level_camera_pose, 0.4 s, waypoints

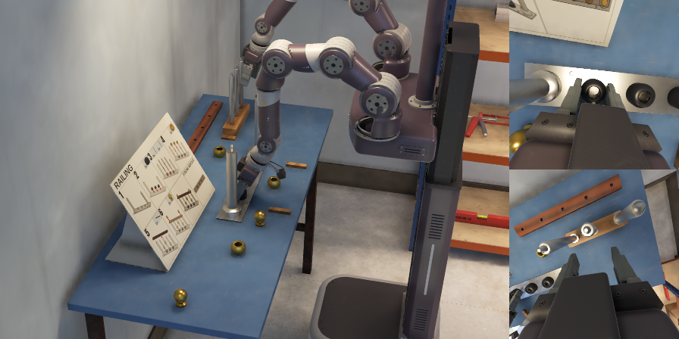R -8 1215 2485, -25 96 11, 43 1 90, 62. L -37 1387 2030, -41 90 13, 30 0 95, 45. Base. Camera 1415, 1 54 84, 100 -1 0
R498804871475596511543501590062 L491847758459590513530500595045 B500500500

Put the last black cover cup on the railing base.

L491847758460591513531500595068
